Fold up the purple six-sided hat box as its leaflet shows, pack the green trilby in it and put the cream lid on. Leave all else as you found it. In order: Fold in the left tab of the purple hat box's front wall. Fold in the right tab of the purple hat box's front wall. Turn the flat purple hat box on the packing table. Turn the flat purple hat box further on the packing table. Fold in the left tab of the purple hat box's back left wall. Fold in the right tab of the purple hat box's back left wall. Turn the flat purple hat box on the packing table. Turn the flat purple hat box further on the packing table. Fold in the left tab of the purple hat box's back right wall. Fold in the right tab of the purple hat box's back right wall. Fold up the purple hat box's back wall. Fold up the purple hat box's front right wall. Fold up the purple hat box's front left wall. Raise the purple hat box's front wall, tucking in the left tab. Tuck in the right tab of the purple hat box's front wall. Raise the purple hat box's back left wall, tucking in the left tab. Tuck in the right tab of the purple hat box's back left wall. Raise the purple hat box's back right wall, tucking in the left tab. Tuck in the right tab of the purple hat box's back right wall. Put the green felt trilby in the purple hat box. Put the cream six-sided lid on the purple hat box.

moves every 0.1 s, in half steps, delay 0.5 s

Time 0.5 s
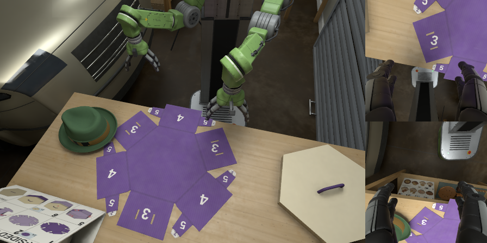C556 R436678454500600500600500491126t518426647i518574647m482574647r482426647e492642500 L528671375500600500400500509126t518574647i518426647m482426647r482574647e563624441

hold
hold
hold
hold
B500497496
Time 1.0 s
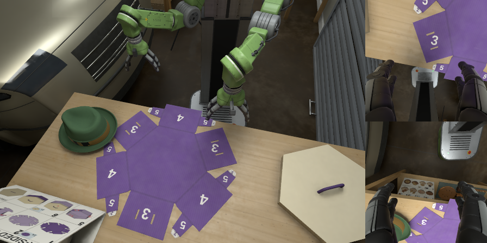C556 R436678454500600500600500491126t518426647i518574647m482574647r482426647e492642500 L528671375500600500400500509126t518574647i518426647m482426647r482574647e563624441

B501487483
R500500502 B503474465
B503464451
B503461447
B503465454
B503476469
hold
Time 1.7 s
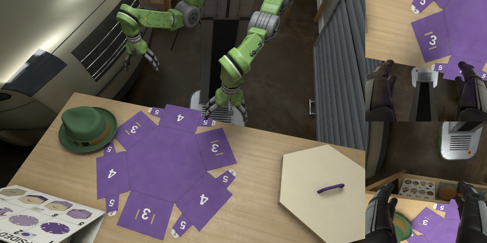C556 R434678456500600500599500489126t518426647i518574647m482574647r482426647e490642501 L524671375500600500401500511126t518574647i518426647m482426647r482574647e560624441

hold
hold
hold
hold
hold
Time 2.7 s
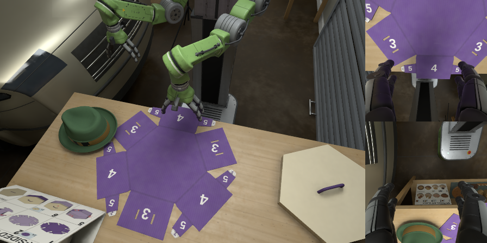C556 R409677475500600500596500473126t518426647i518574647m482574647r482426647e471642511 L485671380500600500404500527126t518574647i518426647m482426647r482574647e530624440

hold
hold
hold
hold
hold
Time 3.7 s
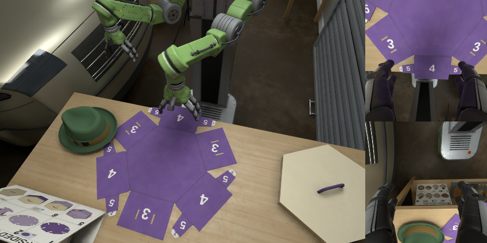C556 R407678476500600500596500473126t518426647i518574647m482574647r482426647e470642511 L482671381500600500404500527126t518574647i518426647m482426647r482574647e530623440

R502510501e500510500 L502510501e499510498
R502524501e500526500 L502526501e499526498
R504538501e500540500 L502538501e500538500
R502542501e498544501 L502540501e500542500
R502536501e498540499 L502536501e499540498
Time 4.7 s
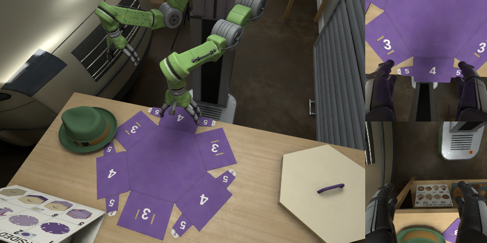C556 R407686476500600500596500473126t518426647i518574647m482574647r482426647e470649511 L482678381500600500404500527126t518574647i518426647m482426647r482574647e530631440

hold
R509500487501484502500t500505500i500495500m500495500r500505500 L526524505493508512500t500494500i500506500m500506500r500494500
R518500474501468502500t500511500i500489500m500489500r500511500 L551550510488518522500t500489500i500511500m500511500r500489500
R525500470501462502500t500511500i500489500m500489500r500511500 L565562515485522527500t500489500i500511500m500511500r500488500
R525498470501460504500t500509499i500489499m500489499r500511499 L560560512483520528500t500491500i500511500m500511500r500489500
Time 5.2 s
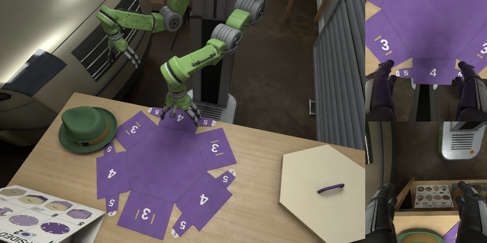C556 R407689476500600500596500473126t518426647i518574647m482574647r482426647e470653511 L483681381500600500404500527126t518574647i518426647m482426647r482574647e530634440

R522500469501460504500t500506500i500489500m500489500r500511500e503492503 L547570512488516522500t500494500i500511500m500511500r500489500
R520502467499462502500t500505500i500489500m500489500r500511500e503490503 L533576507492510515500t500495500i500511500m500511500r500489500
R519502465499462502500t500506500i500488500m500488500r500512500e502492501 L516550504496504507500t500495500i500511500m500511500r500489500
R520502467501462502500t500507500i500489500m500489500r500511500e501496502 L505520503t500493500i500511500m500511500r500489500
R520500469501462502500t500508500i500489500m500489500r500511500e500498500 L500500500498500501500t500492500i500511500m500511500r500489500
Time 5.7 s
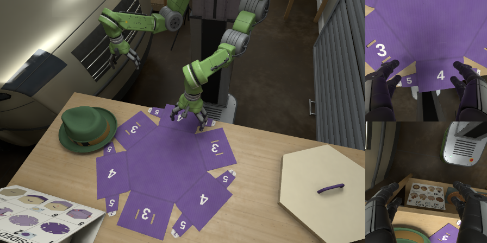C556 R410689471499600501600501495109t518438647i518562647m482562647r482438647e471653511 L492691382484598492409489539109t518562647i518438647m482438647r482562647e541646448

R519500472499462502500t500508500i500488500m500488500r500512500e498500501 Lt500491500i500511500m500511500r500488500
R521500471499460502500t500509500i500488500m500488500r500512500 Lt500491500i500512500m500512500r500488500
R522500469501460504500t500509500i500488500m500488500r500512500 Lt500491500i500512500m500512500r500488500
R522500469501462504500t500509500i500488500m500488500r500512500 Lt500492500i500512500m500512500r500488500
R520500469499462502500t500511500i500488500m500488500r500512500 Lt500490500i500513500m500513500r500487500
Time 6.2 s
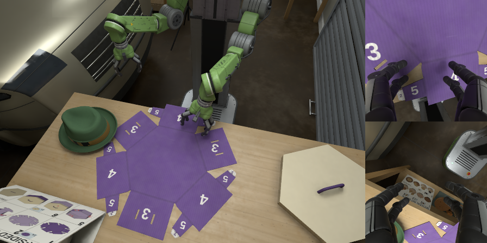C556 R415690461496600501595503531081t518448647i518545647m482545647r482455647e471651512 L497703383474596488413482546082t518552647i518455647m482455647r482545647e550655457

R518500470499462502500t500512500i500494500m500494500r500506500 Lt500488500i500506500m500506500r500494500
R520500469501462502500t500512500i500495500m500495500r500505500 Lt500488500i500506500m500506500r500495500
R520500469501462502500t500512500e496492493 Lt500488500e500502500
R520500469499462502500t500508497i500485495m500485495r500515495 Lt500491497i500516495m500516495r500485495
R520502469499462502500t500502500i500499500m500499500r500501500 L502498501t500498500i500501500m500501500r500499500
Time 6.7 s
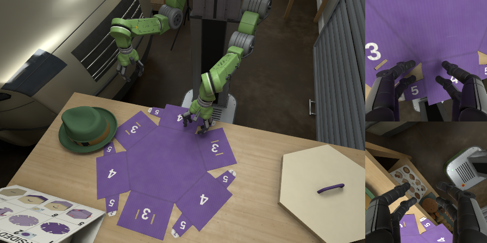C556 R421690453493600500578506563049t518462647i518527647m482527647r482473647e471650511 L497703383474596488413483546050t518538647i518472647m482472647r482527647e550655457

R520502469499462504500t500501501 Lt500499500
R521504471501462502500 Lr500506502
R521502471501460502500
R520502469499460502500t500501500 Lt500499500i500499500m500499500
R520504469497462503500
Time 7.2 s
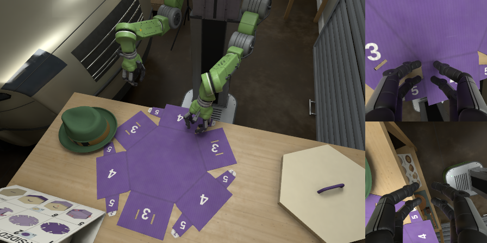C556 R426690444491600497551507586019t518479645i518515645m482515645r482485645e469649510 L497703383474596488413483546019t518520646i518486645m482486645r482515645e550655457

R520506469496462501500
R520506469496462501500
R520506469494462502500
R520506469494462502500
R521506471494462500500
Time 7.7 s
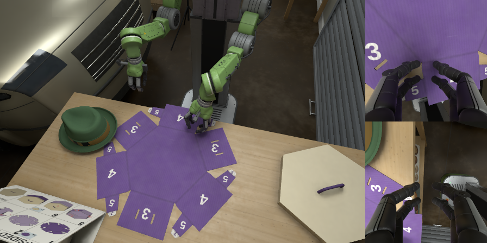C556 R431692435490599494516507598024t518480647i518520647m482520647r482480647e468649507 L497703383474596488413483546024t518520646i518480647m482480647r482520647e550655457

R521508471494462500500
R518508470494462502500
R518508470494460502500
R519508472494460502500
R520508469494462502500
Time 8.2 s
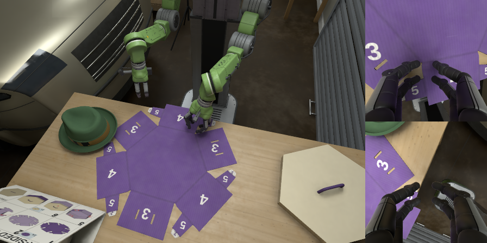C556 R436694426492599488481510598024t518480647i518520647m482520647r482480647e468650504 L497703383474596488413483546024t518520646i518480647m482480647r482520647e550655457

R520508469494462500500
R518508470494462500500
R519510472496462501500
R518508470494462502500
R520508469494462502500
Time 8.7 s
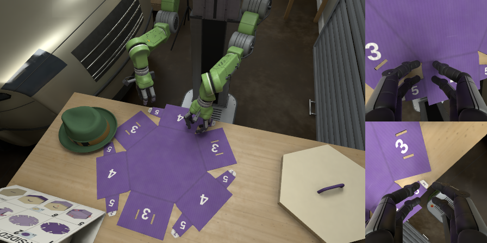C556 R441696418497598482447514584024t518480647i518520647m482520647r482480647e467651502 L497703383474596488413483546024t518520646i518480647m482480647r482520647e550655457

R520508469494462502500
R518508470494462502500
R518508470494462500500
R518508470496462499500
R520508469496462501500
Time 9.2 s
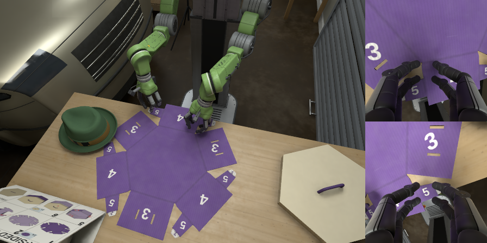C556 R446699409503597478421516559024t518480647i518520647m482520647r482480647e466651497 L497703383474596488413483546024t518520646i518480647m482480647r482520647e550655457

R520508469494462502500
R519508472494464502500
R510502483496476501500
R505498495
hold
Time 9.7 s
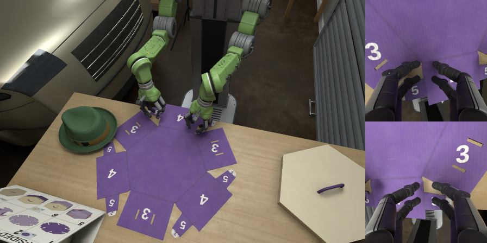C556 R452702400511597477405517527024t518480647i518520647m482520647r482480647e465651490 L497703383474596488413483546024t518520646i518480647m482480647r482520647e550655457

hold
hold
hold
R499498502 L501498502
hold
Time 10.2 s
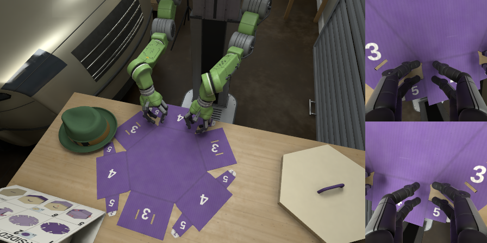C556 R455703395515596477402517506024t518480647i518520647m482520647r482480647e464650485 L497703383474596488413483546024t518520646i518480647m482480647r482520647e550655458

hold
hold
R501510504 L501508504
R502520506 L501520504
R502524506 L501524504500502500500
R504522505 L502522506
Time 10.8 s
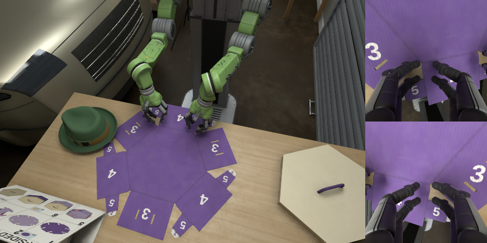C556 R455703395515596477402517506024t518480647i518520647m482520647r482480647e464650485 L497703383474596488413483546024t518520646i518480647m482480647r482520647e550655458

R509514516 L509514516
R515504529 L515504529
R516500535 L517500537
R516500535 L519500536
R518500532 L518500532
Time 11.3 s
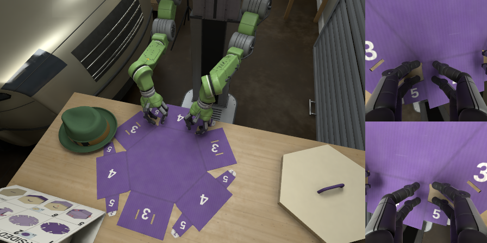C556 R455707396515596477402517506024t518480647i518520647m482520647r482480647e464651486 L497707384474596488413483546024t518520646i518480647m482480647r482520647e551656458

R516500527 L516500527
R512502521 L512500521
R511502516 L509502516m500499500
hold
hold
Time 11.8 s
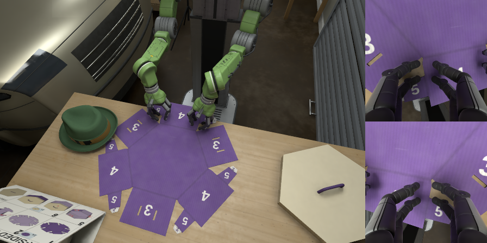C556 R458708403515596476402517506024t518480647i518520647m482520647r482480647e466653492 L501708391474596488413483546024t518520646i518480647m482481646r482520647e554658464

L501500502m500499501
R501500502499502498500
Lm500499501
hold
R502494501m500499500 L501496502
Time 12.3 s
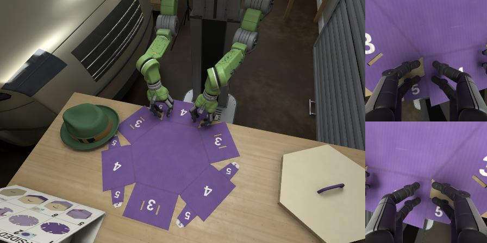C556 R460708407515596476402517506024t518480647i518520647m482520647r482480647e467653497 L503708395474596488413483546024t518520646i518480647m482480646r482520647e557659469

R502462501 L501472502m500498501
R503432495501500502500 L505448503500498500500m500499500
R508448469506508507500 L529458513508494500500
R516484439514518513500 L555486526516490499500m500501499
R520506424517522516500 L571502530523486500500
R519510422515522516500 L572504527523486500500
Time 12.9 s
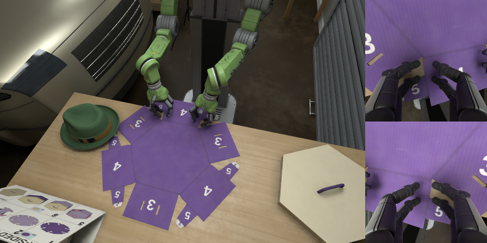C556 R461708407515596476402518507024t518480647i518520647m482521647r482480647e467653497 L503708395475596488413483546024t518520646i518480647m482480647r482520647e557659469

R516526439512518513500 L572504527523486500500
R511540459507512510500 L566504529520488498500
R505542482 L541502521514492498500
R501534496
R499520502
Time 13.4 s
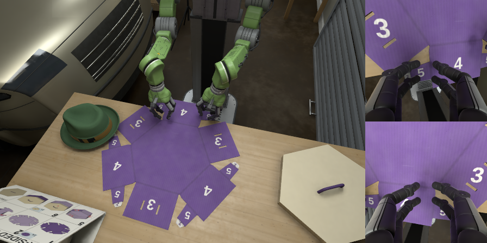C556 R463700397506598483402509518024t518480647i518520647m482520647r482480647e467648483 L513701400475597496410478538024t518520646i518480647m482480646r482520647e559657471

hold
R499508504500500500500m500501500 L500500500
hold
hold
R497508505m500501501
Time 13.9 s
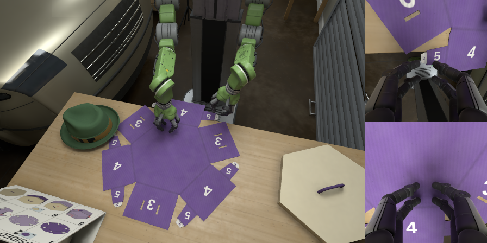C556 R465709386497599490404500528024t518480647i518520647m482520646r482480646e469646470 L526702405475596507407474527024t518520646i518480647m482480646r482520647e562656474

L499516502
L496550501
Rr500499501 L496558499503500510500
L496538499505500524500
L494516502506500527500
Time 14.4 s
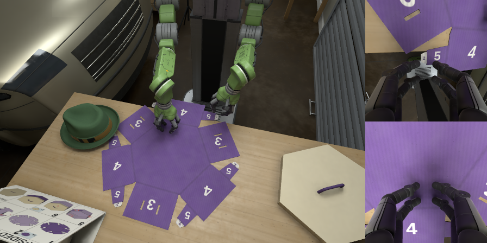C556 R466709386497599490404500528024t518480647i518520647m482520646r482481646e469646470 L526702405475597508407474527024t518520646i518480647m482480646r482520647e562656473

R499508504 L487504506505500524500
L483500507503498510500
Rr500498501 L487498504498498492500
L492496502495500481500
L495494504493500477500
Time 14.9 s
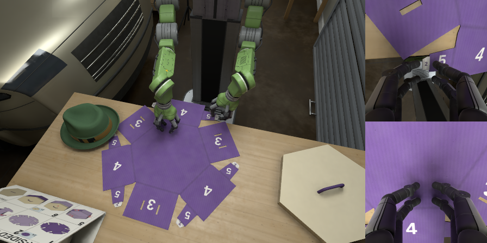C556 R465709386497599490404500528024t518480647i518520647m482519646r482480646e469646470 L525712405468594510410466526024t518520646i518480647m482480646r482520647e563659473

Rm500502502 L495494504493500477500
L495496504493502477500i500502499
L497496503493500477500t500501501
Rr500498501 L497496503493500475500i500503499
L495496504493500475500i500503499
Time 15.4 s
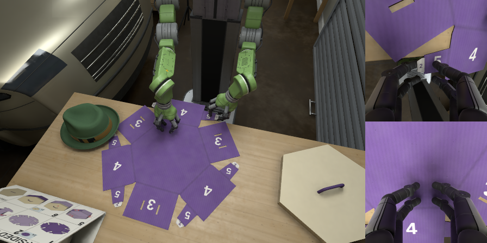C556 R465709386497599490404500528024t518480647i518520647m482520646r482481646e469646470 L522712406465593510411463526025t518520646i518479647m482480646r482520647e563659474

Rm500503501 L493498504493500477500i500504499
Rr500498501 L493498504493500477500
L492498502493500477500i500504498
Rm500504501 L488498503495500476500
L485498506496500478500t500502501i500504498
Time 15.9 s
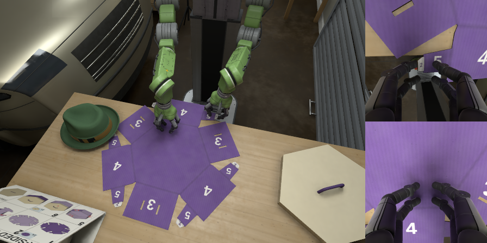C556 R465709386497599490404500528024t518480647i518520647m482519647r482480647e469646470 L521710406485599504405484527026t519520646i518478647m482480646r482520647e561658474

L481498507495502483500t500504501i500504499
Rr500497501 L479500508
L481502507501500502500t500505502
L485502506505500511500t500505502
L488504503507500517500t500506502
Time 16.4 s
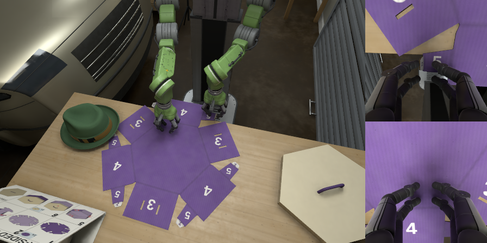C556 R465709386497599490404500528024t518480647i518520647m482519647r482480647e469646470 L520709406506600498404506527022t518518646i518479646m482480646r482520647e557657472

L494504502505500519500
Rr500496502 L499504502506500521500i500505499
L501504502508502521500
L501504502507502517500t500501500
Lt500497499i500503500
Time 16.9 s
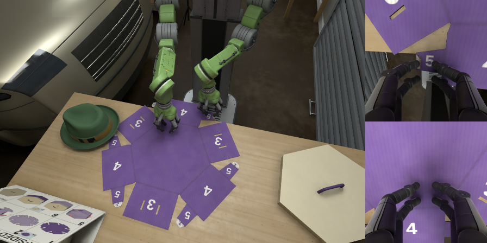C556 R465709386497599490404500528024t518480647i518520647m482520646r482481646e469646470 L516709408510599497404511527024t518519647i518479647m482480646r482520647e555656471

Rr500495501 L499506502501500504500
Lt500497499
hold
Li500502501
Rm500504502
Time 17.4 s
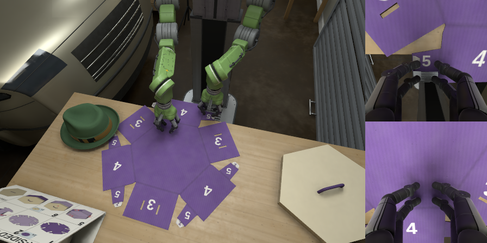C556 R466709386497599490404500528024t518480647i518520647m482520647r482481647e469646470 L515709408493600501404493528027t518524648i518481646m482480646r482520647e558657472

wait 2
Li500501501
Rm500505502 L497498503
L493482504
L494466502i500501501
L502454499
L506460500i500499500
Rm500506502
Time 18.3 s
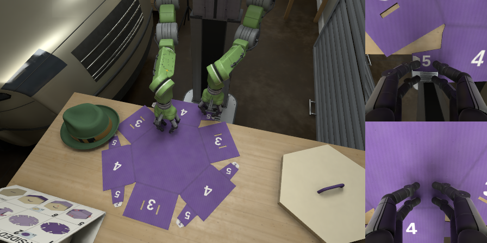C556 R465709386497599490404500528024t518480647i518520647m482519647r482480646e469646470 L515709408492600501404492527023t518520647i518481646m482480646r482520647e558658473

hold
Rr500496502
hold
hold
hold
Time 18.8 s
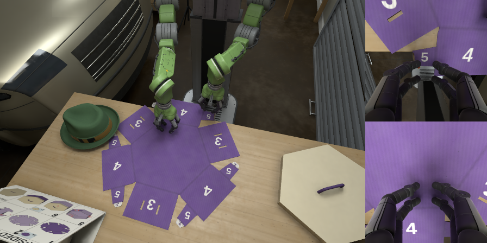C556 R465709386497599490404500528024t518480647i518520647m482519646r482480646e469646470 L515701408492600502404491528023t518520647i518481647m482480646r482520647e558655472

R499472504 L469500471498500499500
R495442512m500506502 L438500443493500496500
R478450540500500492500m500500499r500501500 L424498430491500496500
R460484578502500485500m500496499r500503499 L424498432489500497500
R451500599503498480500m500496499 L423498433489500497500
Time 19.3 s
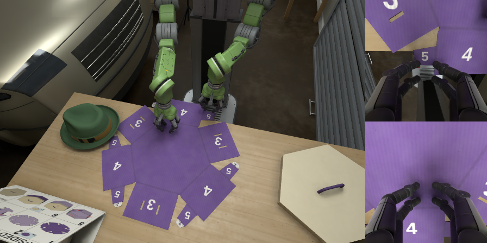C556 R465709386497599490404500528024t518480647i518520647m482520647r482480647e469646470 L515700408492600502404491528024t518520647i518481647m482480646r482520647e558655472

R452502603503498480500m500497499r500502499 L426500436489500497500
R452502603503498480500 L438516445489500499500
R454504601503498480500 L455534459492500500500
R453504599503500482500 L477542477
R458504593503500482500 L493540491496500501500
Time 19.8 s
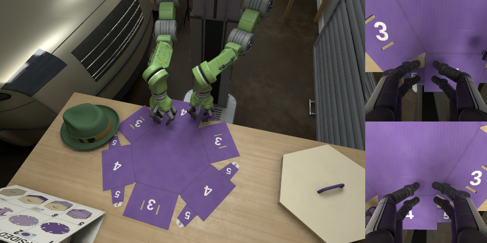C556 R461701394502599490404505528024t518480647i518520647m482523647r482478648e467646478 L501701394495600497404496528024t518520647i518480647m482480646r482520647e547652458

R476500561 L502526501
R492498523
R499500504502498499500
Lm500499501
Lr500502501
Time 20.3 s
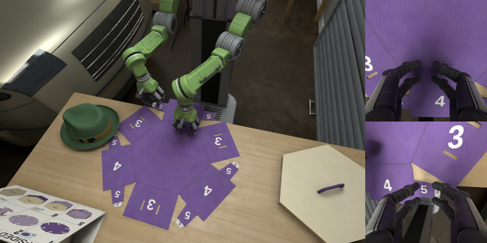C556 R449702421520598491406522527024t518480647i518520647m482520647r482480647e465649498 L487707381498600491404500528024t518520647i518480647m482480646r482520647e536648447

R502504499
R504534499
R507560496499500498500
R506552498496500485500 Lr500502501
R504526499492500473500 Lm500498502
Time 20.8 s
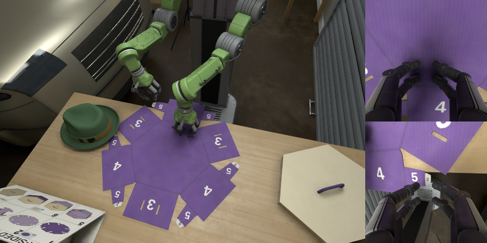C556 R446702428525596492407526526024t518480647i518520647m482520647r482480647e465648501 L486709380497599490404500528024t518520647i518480647m482481646r482519646e536648447

R510508497490502474500 Lr500503502
R520506496495502483500
R518502497500500500500t500499500
R512498499504500515500 Lm500497501
R508496500507500523500
